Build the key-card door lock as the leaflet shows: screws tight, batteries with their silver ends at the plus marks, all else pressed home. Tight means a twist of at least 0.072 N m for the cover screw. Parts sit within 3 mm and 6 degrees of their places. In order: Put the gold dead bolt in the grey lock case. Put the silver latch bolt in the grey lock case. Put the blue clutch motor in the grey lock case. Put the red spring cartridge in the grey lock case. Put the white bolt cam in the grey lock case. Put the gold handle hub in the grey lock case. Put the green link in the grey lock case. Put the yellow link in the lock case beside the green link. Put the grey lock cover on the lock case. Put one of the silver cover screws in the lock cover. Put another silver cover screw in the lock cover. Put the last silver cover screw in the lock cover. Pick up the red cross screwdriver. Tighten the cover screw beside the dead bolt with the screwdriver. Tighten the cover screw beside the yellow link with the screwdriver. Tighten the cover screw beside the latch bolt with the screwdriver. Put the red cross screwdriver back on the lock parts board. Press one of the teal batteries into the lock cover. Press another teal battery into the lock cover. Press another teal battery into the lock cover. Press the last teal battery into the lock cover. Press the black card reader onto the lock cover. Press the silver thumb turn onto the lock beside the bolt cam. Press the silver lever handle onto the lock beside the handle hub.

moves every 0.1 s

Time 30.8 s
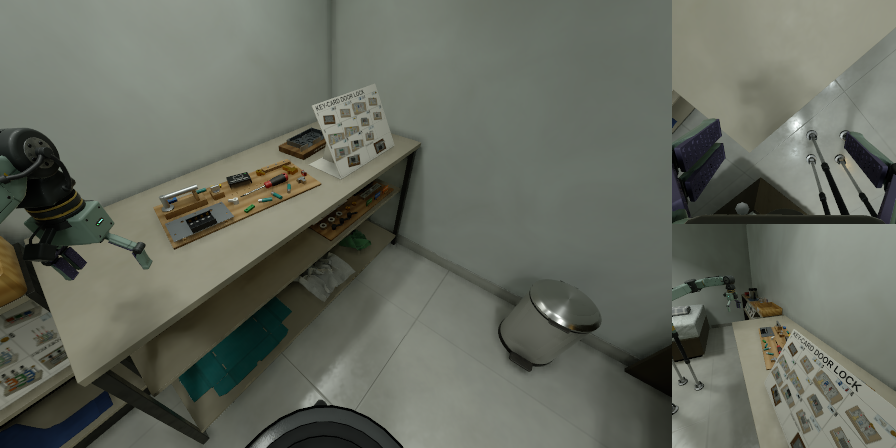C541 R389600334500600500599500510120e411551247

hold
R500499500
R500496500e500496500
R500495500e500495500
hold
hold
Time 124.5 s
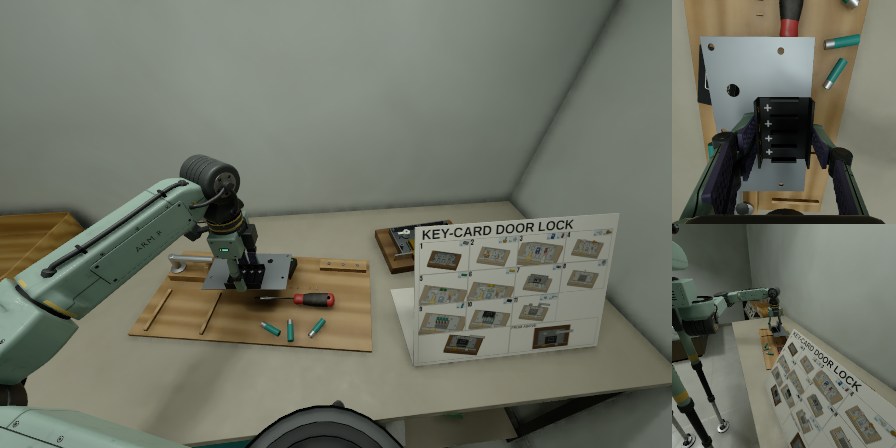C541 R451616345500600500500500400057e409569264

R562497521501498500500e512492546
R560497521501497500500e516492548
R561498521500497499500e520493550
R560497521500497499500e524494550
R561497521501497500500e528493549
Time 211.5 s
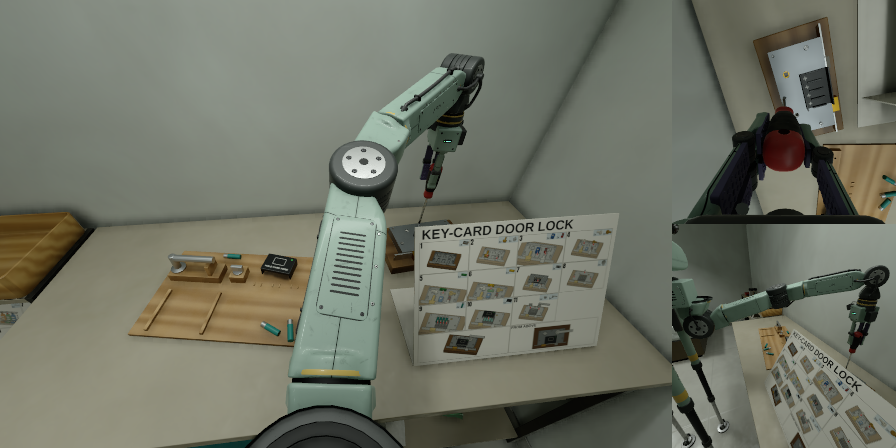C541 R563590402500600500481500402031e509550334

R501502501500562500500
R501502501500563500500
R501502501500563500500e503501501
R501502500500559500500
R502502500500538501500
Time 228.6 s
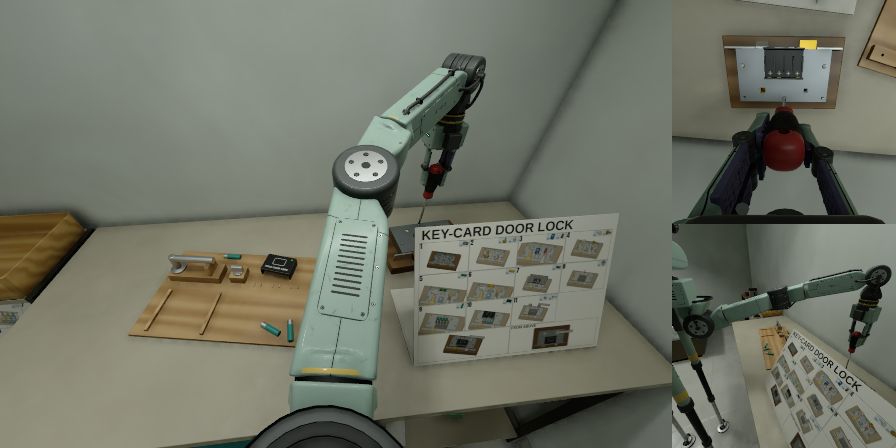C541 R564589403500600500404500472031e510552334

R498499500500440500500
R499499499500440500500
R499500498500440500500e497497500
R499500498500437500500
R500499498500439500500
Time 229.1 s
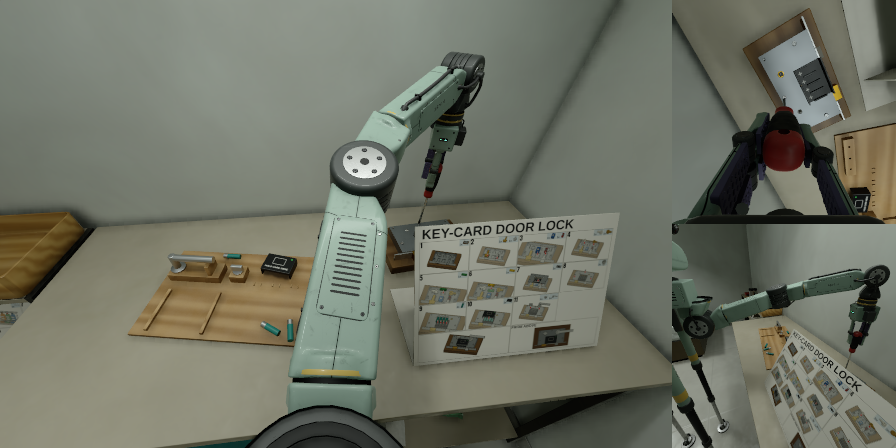C541 R563589402500600500482500402031e509550333

R500500498500438500500e497496499
R500500498500438500500
R501499499500438500500
R500500498500438499500e498498500
R502500499500438500500
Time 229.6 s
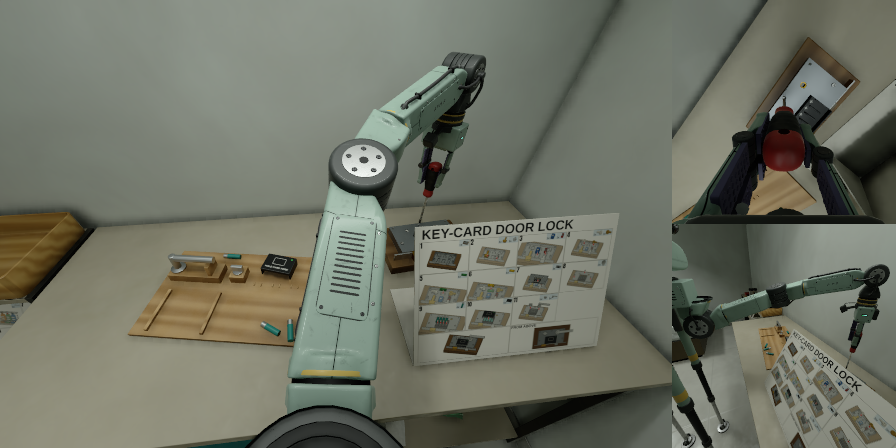C541 R563589401500600500580500440031e508549333

R501499499500437500500e500496499
R503499499500438500500
R501500501500438500500
R501501501500438500500e502497498
R501500501500438500500
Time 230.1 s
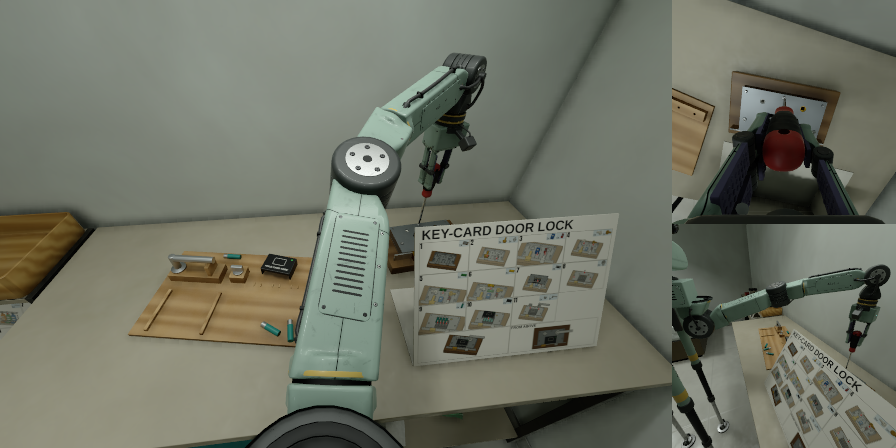C541 R564590401500600499588500547031e509548333

R501499500501439500500
R502500500501439500500e502498499
R501500502500437500500
R501499502500438500500e506497498
R500500502500442500500
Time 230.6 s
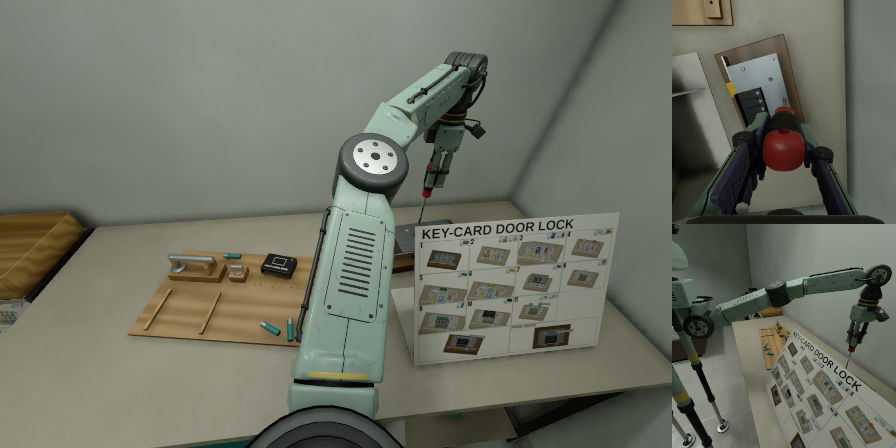C541 R565589402500600500496500600031e511546332

R500503500501462500500
R500506500500490500500
R500504500500522500500
R499503499500546500500e498501502
R499503499500558500500
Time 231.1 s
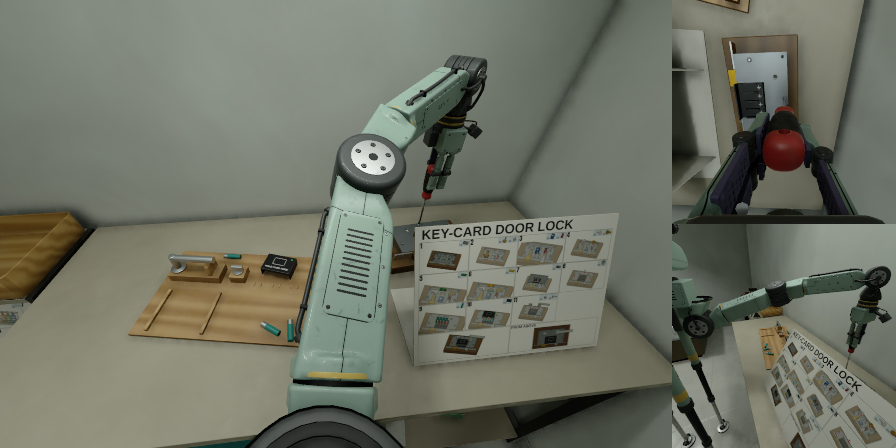C541 R565590402500600500496500600031e510547332

R499503499500560500500
R500503499500560501500e498502501
R498503500500561500500
R498503500500560500500
R498503500500561500500e497501502
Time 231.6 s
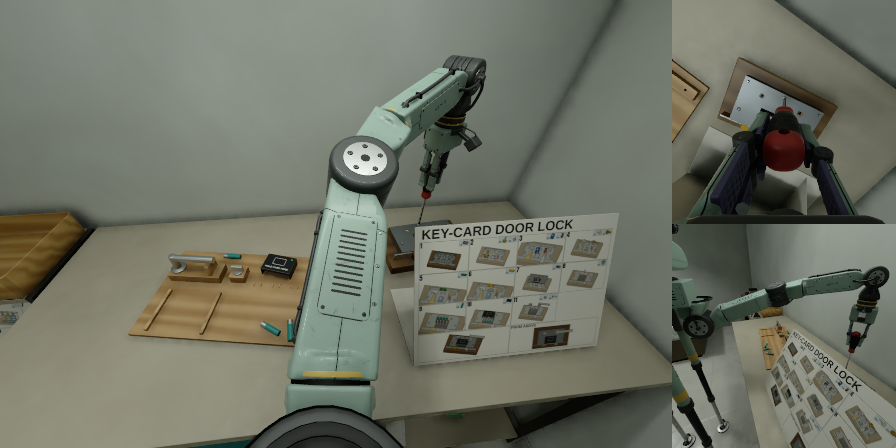C541 R564590401500600500586500551031e508548333

R498503501500560500500
R498503501500560500500
R498502501500561500500
R499502502500561500500e500502500
R499502502500561500500
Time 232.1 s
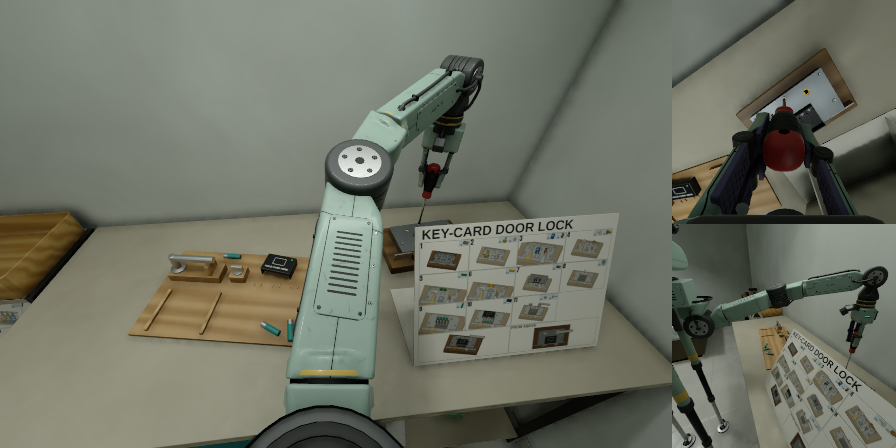C541 R563590402500600499585499448031e507549333

R499502501501560500500
R500502501501560500500e499502502
R500502502500559500500
R502502502500560501500
R501502502500559500500e503502500
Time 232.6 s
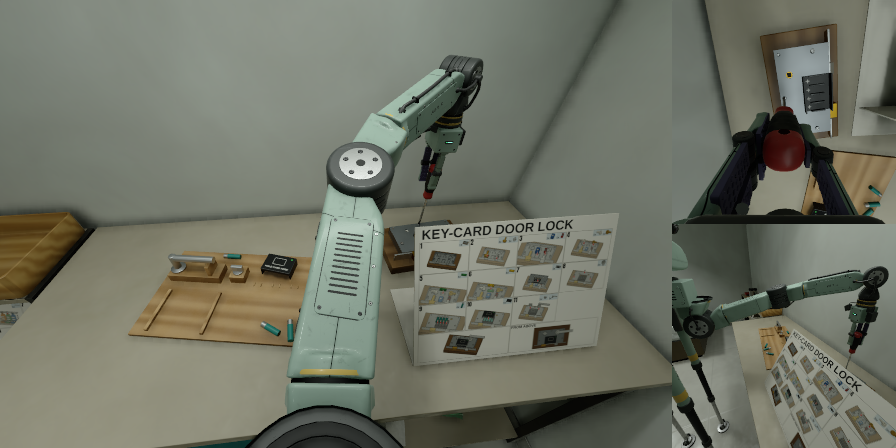C541 R563590402500600500494500400031e508551334

R501502501500561500500
R501502501500556500500
R501502501500537500500
R500502502499515500500
hold
